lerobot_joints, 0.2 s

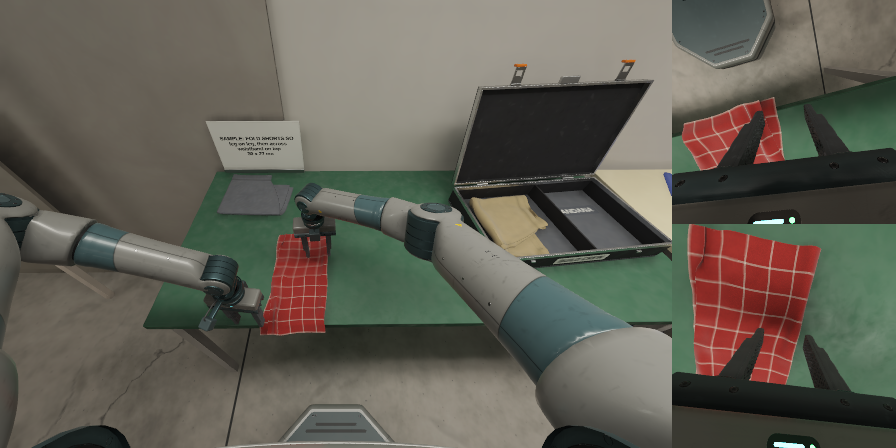R joints 64 -2 -90 54 -113 77 56, 652 64 62, 0 -3 -100, 6 -100 3, 62. L joints 78 46 -127 121 55 -58 82, 413 254 62, 0 0 -100, 11 99 0, 62. Torso joints 886. Base. Head 0 49. Camera 134 2 808, 66 0 -75, 0 -100 0
{"right_j1.pos": 64.3, "right_j2.pos": -2.0, "right_j3.pos": -90.0, "right_j4.pos": 54.4, "right_j5.pos": -113.0, "right_j6.pos": 77.5, "right_j7.pos": 55.7, "right_grip.pos": 48, "left_j1.pos": 78.1, "left_j2.pos": 45.9, "left_j3.pos": -126.9, "left_j4.pos": 121.4, "left_j5.pos": 54.8, "left_j6.pos": -58.1, "left_j7.pos": 82.4, "left_grip.pos": 49, "t1.pos": 885.6, "forward.pos": 0.0, "left.pos": 0.0, "turn_left.pos": 0.0, "pan.pos": 0.0, "tilt.pos": 48.7}

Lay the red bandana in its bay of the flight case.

{"right_j1.pos": 64.4, "right_j2.pos": -2.0, "right_j3.pos": -90.0, "right_j4.pos": 54.4, "right_j5.pos": -113.0, "right_j6.pos": 77.5, "right_j7.pos": 55.8, "right_grip.pos": 48, "left_j1.pos": 79.1, "left_j2.pos": 47.9, "left_j3.pos": -127.4, "left_j4.pos": 119.9, "left_j5.pos": 56.3, "left_j6.pos": -56.6, "left_j7.pos": 78.6, "left_grip.pos": 49, "t1.pos": 885.6, "forward.pos": -6.2, "left.pos": -11.9, "turn_left.pos": 0.0, "pan.pos": 0.0, "tilt.pos": 48.6}
